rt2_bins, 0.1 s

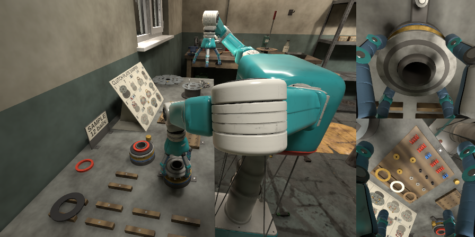R 280 -292 1152, 0 0 -100, 0 100 0, 126, tips 0 -72 123, 71 0 123, 0 71 123, -71 0 123. L 375 276 911, -1 1 -100, -69 -72 0, 93, tips 0 55 124, 53 0 125, 0 -52 125, -54 0 124. Camera 318 713 1366, 11 -85 -51, -99 -13 1

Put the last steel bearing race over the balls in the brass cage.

0 128 128 128 128 128 128 0 128 128 128 128 128 128 128 128 128 128 128 128 128 128 125 128 128 128 96 128 130 128 131 128 128 129 124 128 124 128 129
